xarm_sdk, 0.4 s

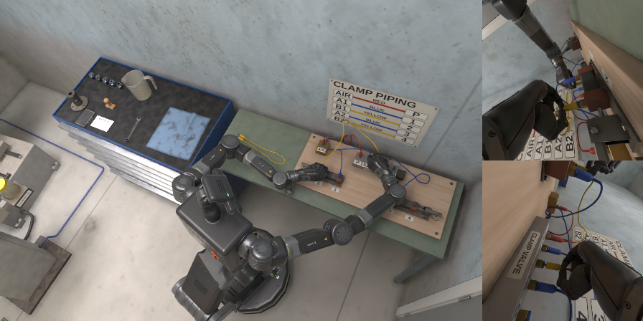R 744 -316 91, 91 30 -30, -25 95 20, 0, tips 17 41 106, 19 51 108, 7 45 63, -10 44 56, -22 42 50. L 554 -147 97, 99 1 -16, -5 97 -24, 0, tips 16 -39 107, 19 -53 109, 6 -45 62, -10 -43 56, -22 -42 50. Base. Camera -91 -534 1594, 25 42 -87, 66 -73 -16
right.set_servo_cartesian([744.2, -316.4, 91.3, 145.6, 68.9, 162.2])
right.set_gripper_position(0)
right.move_thumb(17.3, 40.6, 106.0)
right.move_index(19.2, 50.8, 107.6)
right.move_middle(6.5, 44.7, 62.7)
right.move_ring(-10.2, 43.6, 56.0)
right.move_little(-22.5, 41.6, 50.4)
left.set_servo_cartesian([553.9, -146.8, 97.3, -123.2, 73.4, -121.6])
left.set_gripper_position(0)
left.move_thumb(15.9, -39.5, 106.5)
left.move_index(18.9, -52.7, 108.6)
left.move_middle(6.2, -45.1, 62.4)
left.move_ring(-10.2, -42.7, 55.8)
left.move_little(-21.8, -41.7, 50.4)
base.move(0.0, 0.0, 0.0)

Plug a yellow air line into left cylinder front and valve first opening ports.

right.set_servo_cartesian([744.0, -317.7, 71.4, 147.7, 68.3, 164.0])
right.set_gripper_position(1)
right.move_thumb(21.4, 60.6, 91.6)
right.move_index(24.3, 31.1, 92.2)
right.move_middle(6.5, 44.7, 62.8)
right.move_ring(-10.5, 43.5, 55.2)
right.move_little(-21.7, 42.2, 50.2)
left.set_servo_cartesian([553.5, -146.2, 83.9, -126.6, 73.4, -125.0])
left.move_thumb(21.2, -59.9, 91.3)
left.move_index(24.1, -32.1, 92.3)
left.move_middle(6.2, -44.3, 63.1)
left.move_ring(-10.4, -42.9, 55.5)
left.move_little(-21.1, -41.0, 51.1)
